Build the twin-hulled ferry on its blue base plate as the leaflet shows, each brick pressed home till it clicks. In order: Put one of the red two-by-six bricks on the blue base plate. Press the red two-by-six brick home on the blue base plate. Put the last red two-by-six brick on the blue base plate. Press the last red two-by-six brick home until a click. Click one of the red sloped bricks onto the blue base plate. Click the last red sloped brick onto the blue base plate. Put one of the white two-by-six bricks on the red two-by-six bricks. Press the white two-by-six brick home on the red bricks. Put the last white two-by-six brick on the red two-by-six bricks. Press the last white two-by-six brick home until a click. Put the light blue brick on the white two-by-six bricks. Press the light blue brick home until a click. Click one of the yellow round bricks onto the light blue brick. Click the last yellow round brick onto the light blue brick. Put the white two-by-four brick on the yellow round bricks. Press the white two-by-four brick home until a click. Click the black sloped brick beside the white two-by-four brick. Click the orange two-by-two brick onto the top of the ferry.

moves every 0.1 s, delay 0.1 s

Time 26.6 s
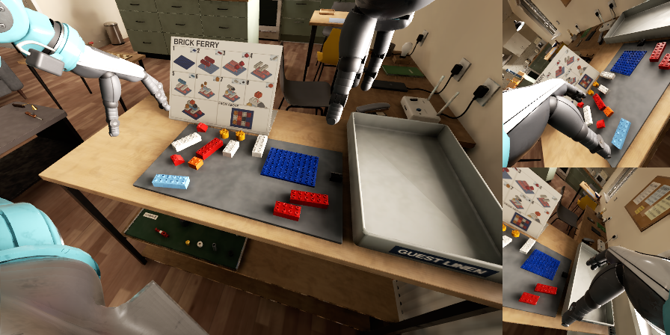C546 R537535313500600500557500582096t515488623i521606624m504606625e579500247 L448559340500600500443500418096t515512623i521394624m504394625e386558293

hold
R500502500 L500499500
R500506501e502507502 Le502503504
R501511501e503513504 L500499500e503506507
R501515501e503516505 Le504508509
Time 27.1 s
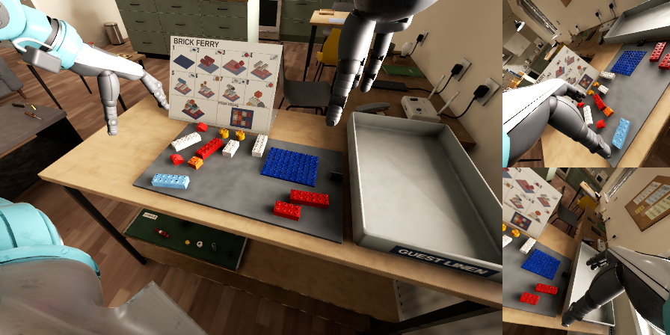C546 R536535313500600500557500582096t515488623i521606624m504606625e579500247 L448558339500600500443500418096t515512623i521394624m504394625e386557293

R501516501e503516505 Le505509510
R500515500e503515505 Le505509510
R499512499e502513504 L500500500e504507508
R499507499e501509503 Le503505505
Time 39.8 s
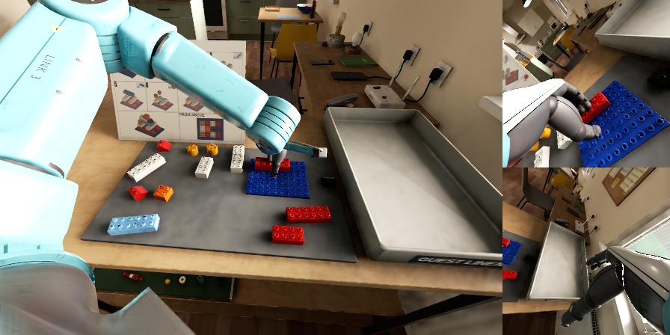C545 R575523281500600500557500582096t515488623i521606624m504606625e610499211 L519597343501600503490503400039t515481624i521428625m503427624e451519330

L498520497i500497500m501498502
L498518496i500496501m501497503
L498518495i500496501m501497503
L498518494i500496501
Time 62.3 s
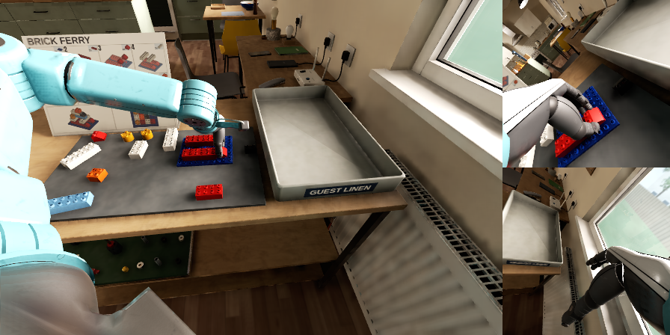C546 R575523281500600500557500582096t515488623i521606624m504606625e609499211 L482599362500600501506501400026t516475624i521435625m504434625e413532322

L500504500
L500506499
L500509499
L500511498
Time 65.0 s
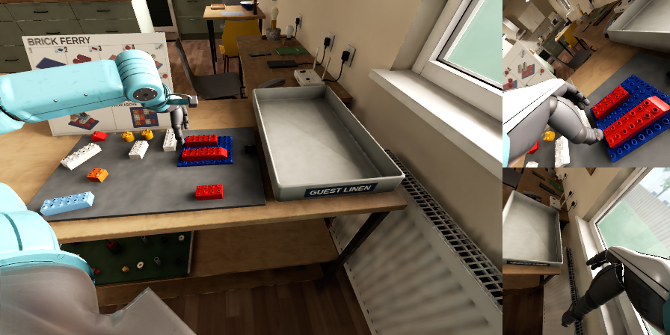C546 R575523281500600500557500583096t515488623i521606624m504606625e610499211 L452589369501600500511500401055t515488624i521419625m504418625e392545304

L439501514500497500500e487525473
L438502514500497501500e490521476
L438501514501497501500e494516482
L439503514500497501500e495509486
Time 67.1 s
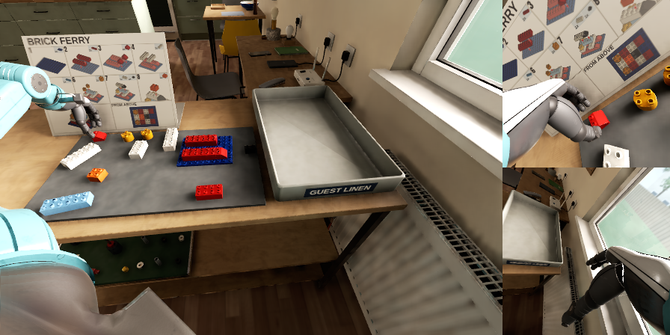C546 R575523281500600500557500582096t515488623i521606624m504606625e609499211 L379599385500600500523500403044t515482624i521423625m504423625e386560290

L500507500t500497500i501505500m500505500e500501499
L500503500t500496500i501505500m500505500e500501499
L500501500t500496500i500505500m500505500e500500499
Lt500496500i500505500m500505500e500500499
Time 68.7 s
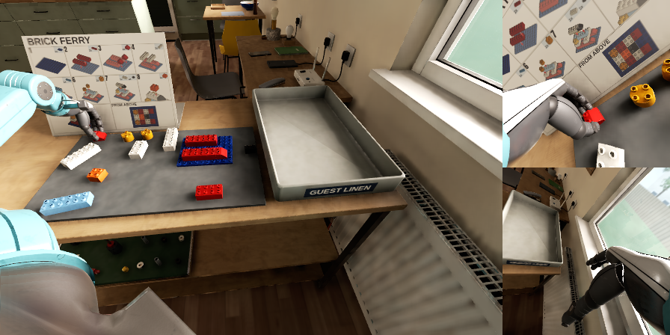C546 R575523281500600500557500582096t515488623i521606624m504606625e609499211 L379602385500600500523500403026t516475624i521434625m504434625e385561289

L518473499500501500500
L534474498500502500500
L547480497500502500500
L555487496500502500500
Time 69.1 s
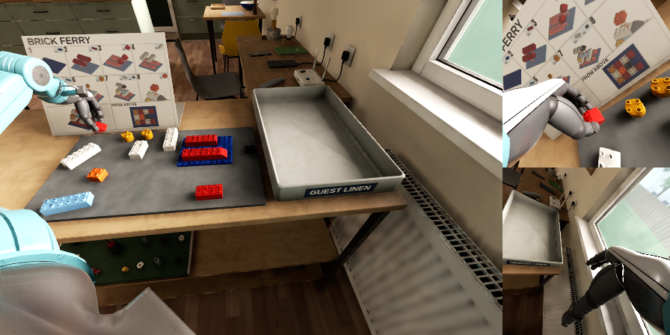C546 R575523281500600500557500582096t515488623i521606624m504606625e609499211 L386592384500600500521500402026t516475624i521434625m504434625e385559290

L559493496500503500500e501491506
L560496496500503500500e503487511
L560497496500503500500e505484515
L559496496500503499500
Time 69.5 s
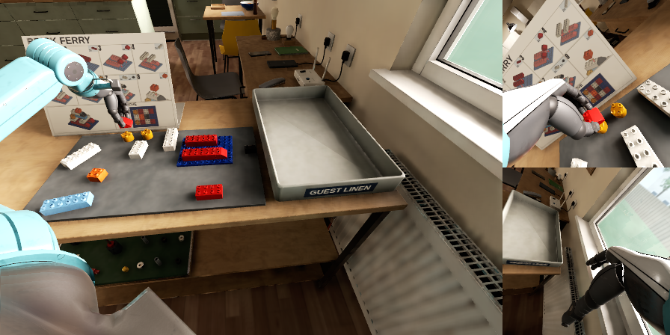C546 R575523281500600500557500582096t515488623i521606624m504606625e609499211 L411588383499600501518501402026t516475624i521434625m504434625e386556293

L559497496499503499500
L560496496500503499500
L560498496500503500500
L560500496500503500500
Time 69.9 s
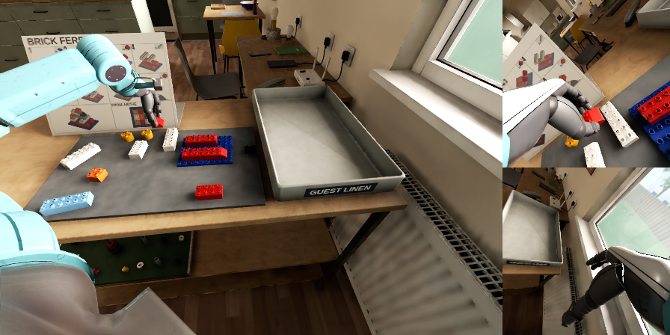C546 R575523281500600500557500582096t515488623i521606624m504606625e609499211 L436586381500600501514501401026t516475624i521434625m504434625e391547302

L560502496500503499500
L559504496500503499500t501476493m501509497
L557505496e537474528
L554508496500502499500e538481525
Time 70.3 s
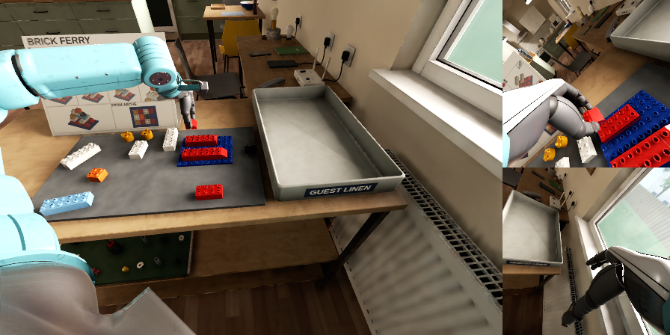C546 R575523281500600500557500582096t515488623i521606624m504606625e609499211 L462587379499600501510501400026t516475624i521434625m504434625e402533314

L542515497500502499500e531490519
L528520499500502500500
L513520500
L505516500
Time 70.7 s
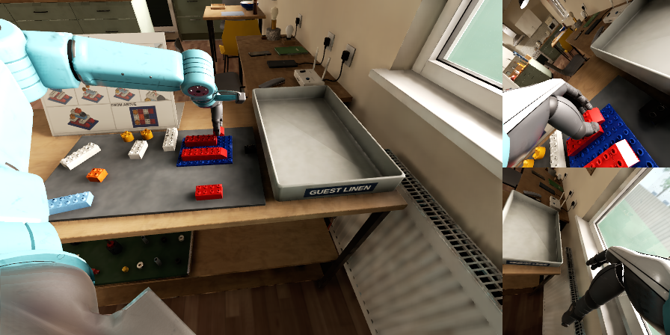C546 R575522281500600500557500582096t515488623i521606624m504606625e609499211 L480593378499600501507501400026t515475624i521434625m504434625e417528323

L500510500
L500506500
hold
hold
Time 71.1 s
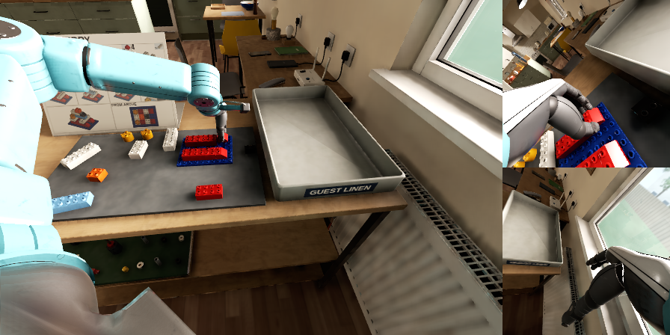C546 R575522281500600500557500582096t515488623i521606624m504606625e609499211 L482598378499600501507501400026t515475624i521434625m504434625e419529324

hold
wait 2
L498501500500499499500
L496502499500499498500
L496503499
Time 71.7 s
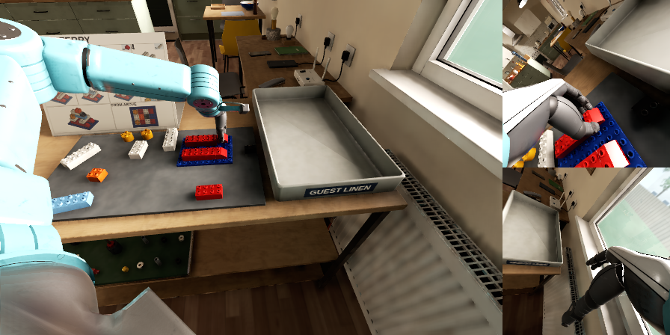C546 R575523281500600500557500582096t515488623i521606624m504606625e609499211 L481598378500600501507501400026t515475624i521434625m504434625e418529324

L498503500
L500504500
L500504500
L500506500
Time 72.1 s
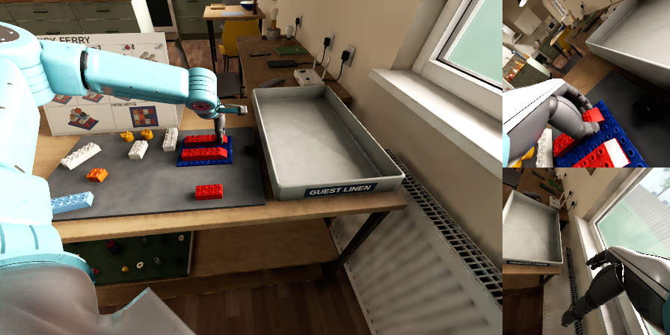C546 R575523281500600500557500582096t515488623i521606624m504606625e609499211 L480600378501600501508501400026t515475624i521434625m504434625e417530324

L500509499
L500511498
L500512498
hold
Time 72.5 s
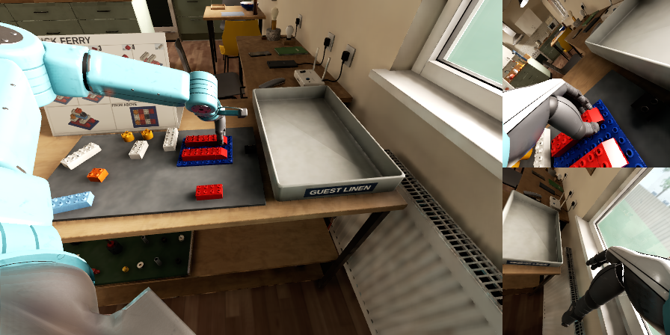C546 R575523281500600500557500582096t515488623i521606624m504606625e609499211 L481601378501600502508501400026t515475624i521434625m504434625e418530324

L499510499
L499510500499500500500
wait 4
L500506500t501488497i500508498m500505499
L500502500t499500500i500501500m500501500
L500500500t500501500i500499500m500499500
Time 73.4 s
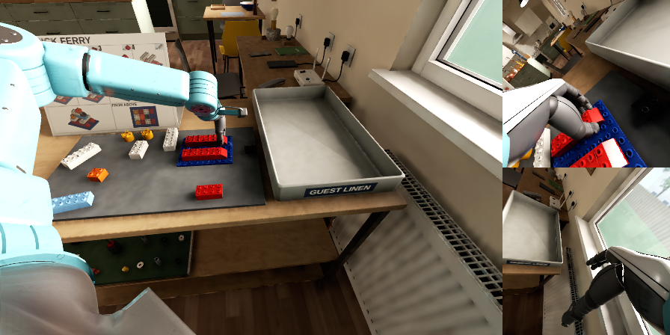C546 R575523281500600500557500582096t515488623i521606624m504606625e609499211 L481601378502600501508501400027t514476624i521434625m504434625e417530324

Lt500501500i500498500m500498500
L500498499t500501500i500498500m500498500
L499495500t500502500i500497500m500497500
L498485500500499500500t500507500i500490500m500491500
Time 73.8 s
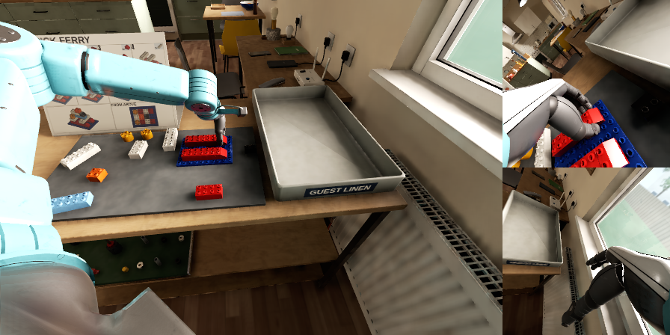C546 R575522281500600500557500582096t515488623i521606624m504606625e609499210 L480600377501600501508501400031t514478624i521432626m504431625e417530324

L493478499500498500500t501511500i500487500m500487500
L479478497500494500500t501509500
L463484494500489500500
L453490492500486500500
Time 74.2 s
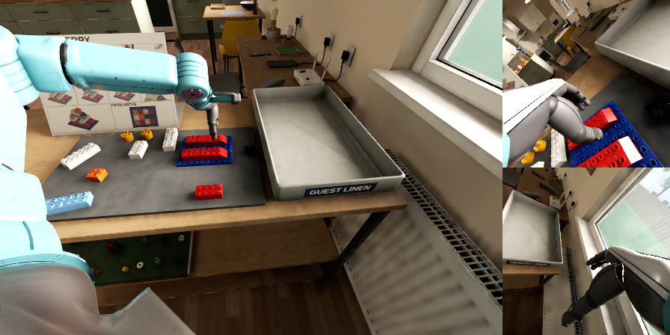C546 R575522281500600500557500582096t515488623i521606624m504606625e609499211 L474592377502600501514501401053t515488624i521419626m504419626e413529321

L448494492500485501500
L446496492499484501500
L446497492499484501500
L446499491499484501500
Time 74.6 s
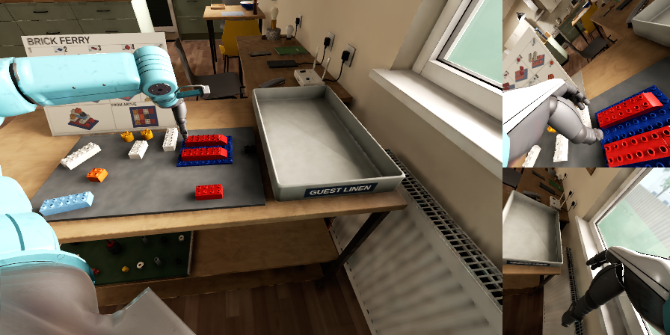C546 R575522281500600500557500582096t515488623i521606624m504606625e609499210 L452589373501600501536501407055t515488624i521419626m504418626e399536312

L445501492500484501500
L445502492500484501500e482526474
L445502492499484501500e485523474
L445502491499484501500e488522475
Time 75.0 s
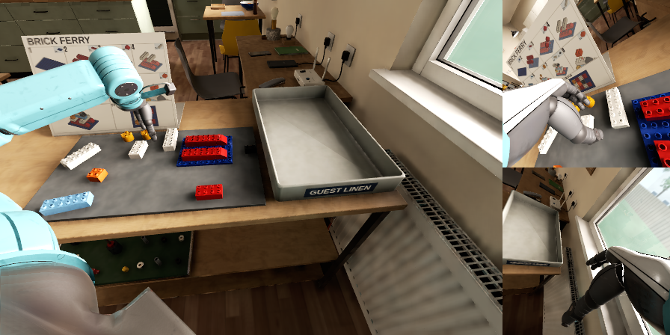C546 R575522281500600500557500583096t515488623i521606624m504606625e609499210 L429589369501600501557500418055t515488624i521419626m504418626e389549300

L446502492500484500500
L446502492500484501500
L446503492499484501500
L447504492499485501500
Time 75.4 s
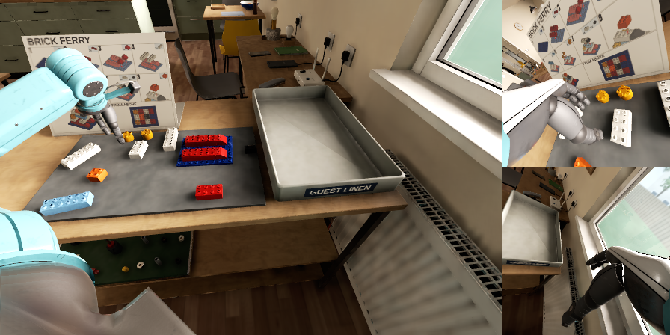C546 R575523281500600500557500582096t515488623i521606624m504606625e609499211 L405590366501600501574500433055t515488624i521419626m504418626e385559290

L449505492500485501500
L456506493500487501500e496505486
L464507494500489501500
L474508496500492501500
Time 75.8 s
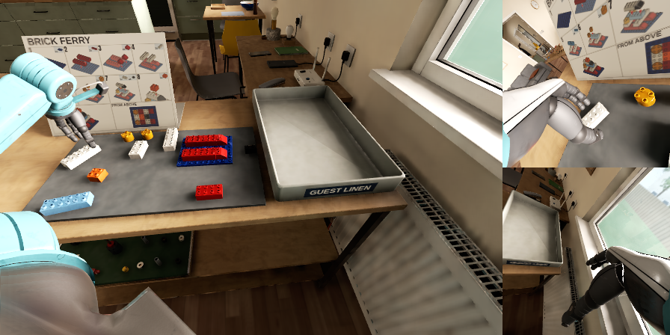C546 R575523281500600500557500582096t515488623i521606624m504606625e609499211 L385592363501600500587499450055t515488624i521418626m504418626e384563283

L483508498500495500500
L491506499
hold
hold
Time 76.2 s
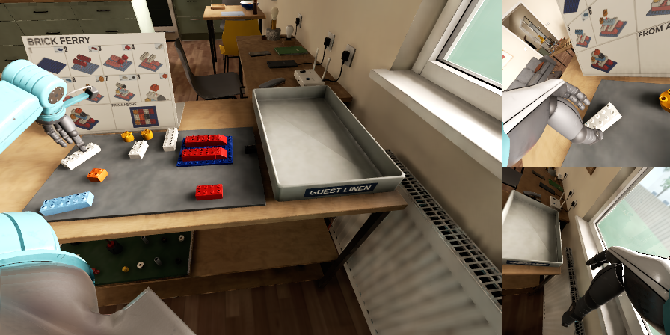C546 R575523281500600500557500582096t515488623i521606624m504606625e609499211 L378595362501600500590499456055t515488624i521418626m504418626e383564281

hold
hold
L500505499t500493500i500505500m500505500
L500510499
L500513499i500505500m500505500
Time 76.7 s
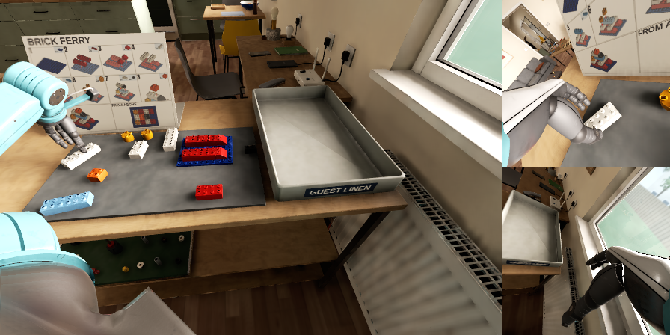C546 R575523281500600500557500582096t515488623i521606624m504606625e609499211 L378597361500600500589500455050t515486624i521421626m504420626e383565281

L500513499t500496500i500505500m500505500
L500511500t500496500i500505500m500505500
L500508500i500506500m500505500
Lt500496500i500506500m500505500
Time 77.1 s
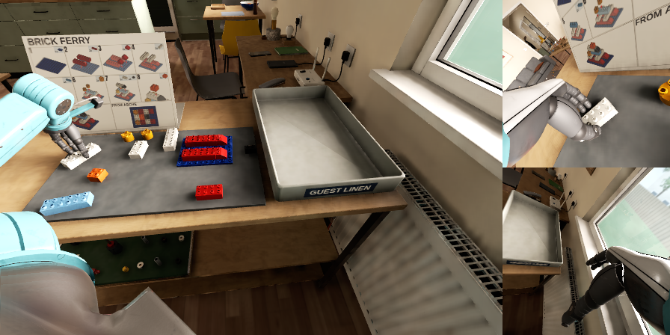C546 R575523281500600500557500582096t515488623i521606624m504606625e609499211 L378602361500600500589500455038t515480624i521427626m504427626e383566280

Lt500496500i500506500m500505500
Lt500496500i500506500m500505500
Lt500495500i500506500m500505500
Lt499500500i500501500m500506500
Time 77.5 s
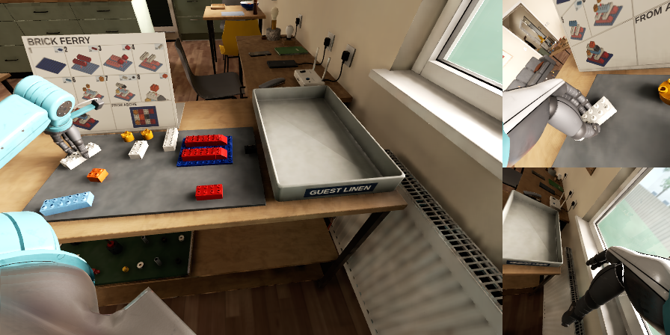C546 R575523281500600500557500582096t515488623i521606624m504606625e609499211 L378602361500600500589500455029t515477625i521433626m504432626e383566280

Lt500494499i500505499m500502499
Lt501485496i499510497m500504498
Lt502476493i499515495m500506497
Lt502475492i499516494m500507497
Lt502475492i500517494m500508497
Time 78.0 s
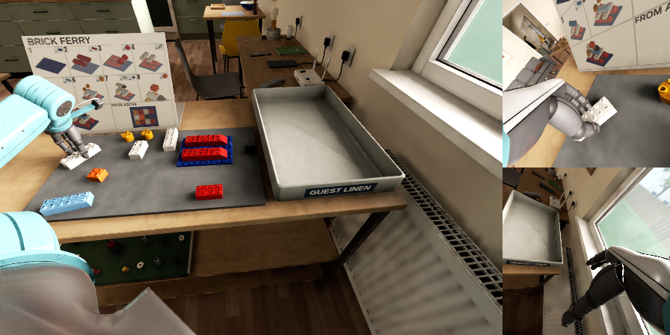C546 R575523281500600500557500582096t515488623i521606624m504606625e609499211 L378602361500600500589500455026t515476624i521435626m504434625e383566280

hold
hold
L501489500
L503478500500502501500
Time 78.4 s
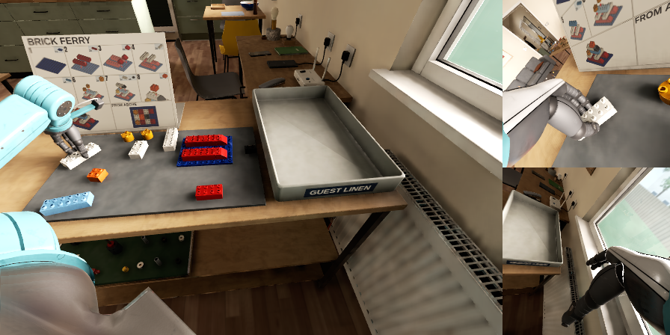C546 R575523281500600500557500582096t515488623i521606624m504606625e609499211 L378602361500600500589500455026t515475624i522435626m504434625e383566280

L512475501500510501500
L522480502500517500500e498496498
L530486502500523500500e498498496
L534490502500526500500e499501496
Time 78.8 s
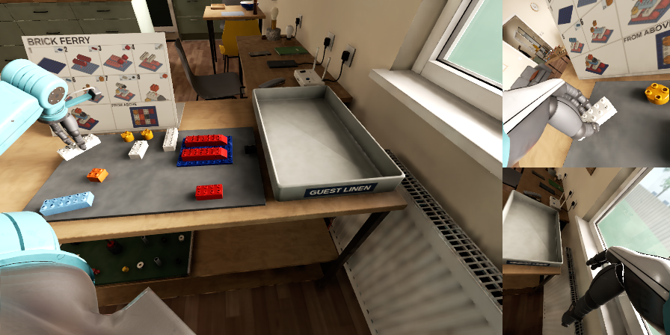C546 R575523281500600500557500582096t515488623i521606624m504606625e609499211 L383593362500600500583500444026t515475624i522435626m504434625e383565280

L535491502500528499500e499501496
L535492503500528499500
L535494503500528500500
L536496503500528500500
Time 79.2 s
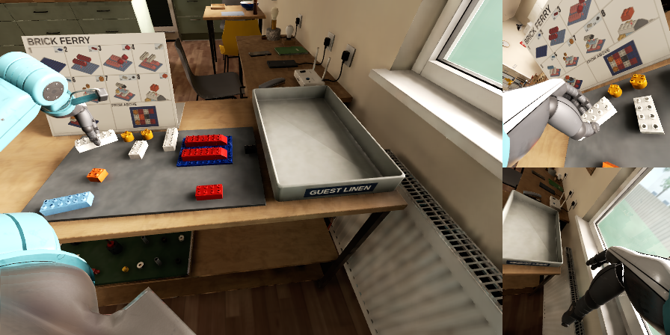C546 R575523281500600500557500582096t515488623i521606624m504606625e609499211 L398589363500600500554500416026t515475624i522435626m504434625e383565279

L536497503500528499500
L535497503500527499500
L535498502500527500500
L535498502500528500500e500493507
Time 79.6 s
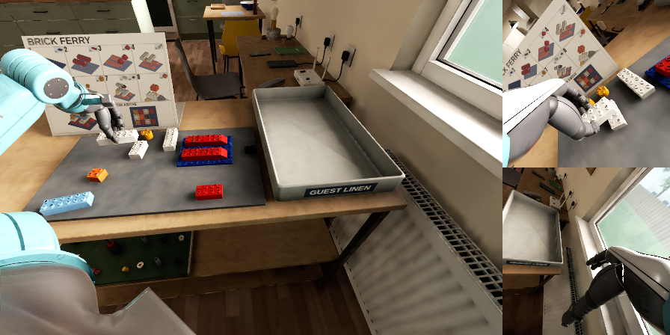C546 R575523281500600500557500582096t515488623i521606624m504606625e609499211 L412587364500600500520500402026t515475624i522435626m504434625e383565280

L535498503500528499500
L535498503500528499500
L535498503500528499500
L535498503500527500500
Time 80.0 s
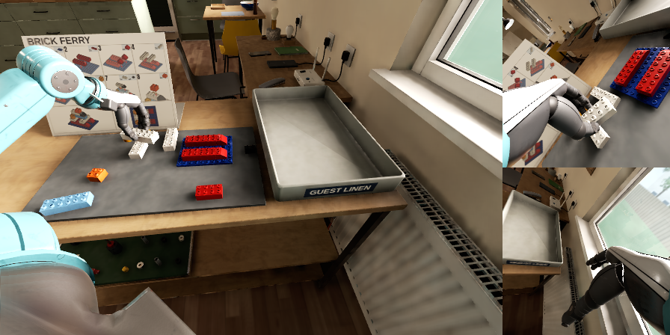C546 R575523281500600500557500582096t515488623i521606624m504606625e609499211 L429586365500600500474500404026t515475624i522435626m504434625e384562285

L535499503500527500500
L536501502499528500500t503475493
L535502502499528499500
L535502503500528499500
